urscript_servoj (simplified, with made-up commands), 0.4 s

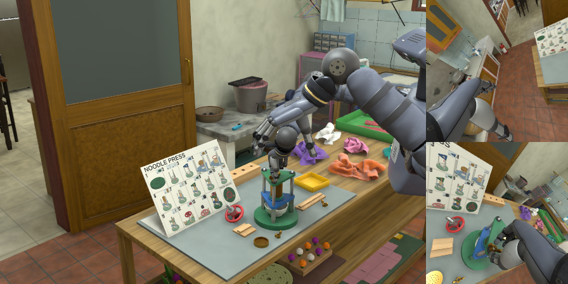R joints 100 14 -113 97 79 -101 150, 514 -100 226, 0 0 -100, 36 -93 0, 9, tips 15 30 124, 15 64 125, 6 43 74, -10 41 66, -21 39 60. L joints 10 105 30 96 104 -91 13, 415 474 579, 0 0 -100, -100 0 0, 96, tips 15 12 123, 21 -106 124, 4 -106 125, -13 -107 122, -28 -104 102. Torso joints 785. Base. Camera 317 1412 978, 25 -89 -37, -97 -26 -3
right: servoj([1.7446, 0.2491, -1.9759, 1.6999, 1.3780, -1.7543, 2.6263])
right: rq_move(231)
right: set_thumb([0.015, 0.030, 0.124])
right: set_index([0.015, 0.064, 0.125])
right: set_middle([0.006, 0.043, 0.074])
right: set_ring([-0.010, 0.041, 0.066])
right: set_little([-0.021, 0.039, 0.060])
left: servoj([0.1701, 1.8352, 0.5284, 1.6685, 1.8078, -1.5853, 0.2272])
left: rq_move(0)
left: set_thumb([0.015, 0.012, 0.123])
left: set_index([0.021, -0.106, 0.124])
left: set_middle([0.004, -0.106, 0.125])
left: set_ring([-0.013, -0.107, 0.122])
left: set_little([-0.028, -0.104, 0.102])
set_torso([0.785])
set_base([0.000, 0.000, 0.0000])

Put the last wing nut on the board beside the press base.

right: servoj([1.7432, 0.2497, -1.9766, 1.6996, 1.3760, -1.7521, 2.6240])
right: set_ring([-0.010, 0.041, 0.065])
left: servoj([0.1693, 1.8369, 0.5287, 1.6694, 1.8088, -1.5845, 0.2286])
set_base([0.000, 0.000, 0.0001])
